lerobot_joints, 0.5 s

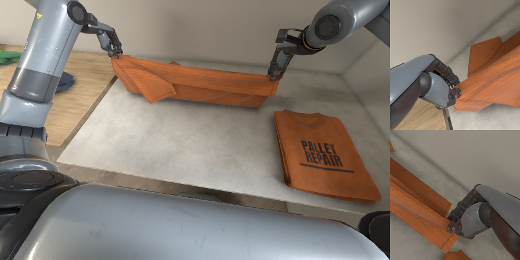R joints 61 78 -39 107 -108 80 -136, 564 -206 204, -1 1 -100, 100 -3 -1, 1, tips 16 35 124, 24 51 125, 6 54 125, -13 48 121. L joints 30 63 0 106 60 -89 21, 600 395 207, 1 0 -100, -100 4 -1, 0, tips 19 -44 120, 25 -60 125, 6 -58 125, -13 -51 121. Torso joints 549. Base. Head 8 58. Camera 119 10 489, 53 7 -85, 14 -99 0
{"right_j1.pos": 61.3, "right_j2.pos": 78.2, "right_j3.pos": -38.8, "right_j4.pos": 106.9, "right_j5.pos": -107.8, "right_j6.pos": 80.0, "right_j7.pos": -135.9, "right_grip.pos": 1, "right_thumb_x.pos": 15.7, "right_thumb_y.pos": 34.8, "right_thumb_z.pos": 124.4, "right_index_x.pos": 23.8, "right_index_y.pos": 50.8, "right_index_z.pos": 125.1, "right_middle_x.pos": 5.6, "right_middle_y.pos": 53.6, "right_middle_z.pos": 125.5, "right_ring_x.pos": -12.6, "right_ring_y.pos": 47.8, "right_ring_z.pos": 121.4, "left_j1.pos": 29.9, "left_j2.pos": 63.4, "left_j3.pos": -0.3, "left_j4.pos": 106.3, "left_j5.pos": 60.2, "left_j6.pos": -88.9, "left_j7.pos": 20.9, "left_grip.pos": 0, "left_thumb_x.pos": 18.9, "left_thumb_y.pos": -44.4, "left_thumb_z.pos": 120.1, "left_index_x.pos": 24.6, "left_index_y.pos": -59.9, "left_index_z.pos": 125.2, "left_middle_x.pos": 5.6, "left_middle_y.pos": -57.9, "left_middle_z.pos": 125.1, "left_ring_x.pos": -12.9, "left_ring_y.pos": -51.1, "left_ring_z.pos": 121.2, "t1.pos": 549.0, "forward.pos": 0.0, "left.pos": 0.0, "turn_left.pos": 0.0, "pan.pos": 7.9, "tilt.pos": 57.9}

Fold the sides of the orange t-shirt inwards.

{"right_j1.pos": 67.1, "right_j2.pos": 73.1, "right_j3.pos": -39.7, "right_j4.pos": 97.5, "right_j5.pos": -108.7, "right_j6.pos": 82.7, "right_j7.pos": -140.3, "right_grip.pos": 0, "right_thumb_x.pos": 23.3, "right_thumb_y.pos": 78.9, "right_thumb_z.pos": 100.7, "right_index_x.pos": 21.8, "right_index_y.pos": 26.0, "right_index_z.pos": 112.1, "right_middle_x.pos": 5.6, "right_middle_y.pos": 39.7, "right_middle_z.pos": 118.2, "right_ring_x.pos": -12.2, "right_ring_y.pos": 48.6, "right_ring_z.pos": 121.3, "left_j1.pos": 43.2, "left_j2.pos": 61.9, "left_j3.pos": -7.8, "left_j4.pos": 95.4, "left_j5.pos": 60.0, "left_j6.pos": -90.0, "left_j7.pos": 18.1, "left_grip.pos": 0, "left_thumb_x.pos": 21.9, "left_thumb_y.pos": -72.6, "left_thumb_z.pos": 104.0, "left_index_x.pos": 22.7, "left_index_y.pos": -34.1, "left_index_z.pos": 113.1, "left_middle_x.pos": 5.6, "left_middle_y.pos": -44.7, "left_middle_z.pos": 118.8, "left_ring_x.pos": -13.1, "left_ring_y.pos": -51.8, "left_ring_z.pos": 121.2, "t1.pos": 549.0, "forward.pos": 0.0, "left.pos": 0.0, "turn_left.pos": 0.0, "pan.pos": 7.8, "tilt.pos": 57.9}
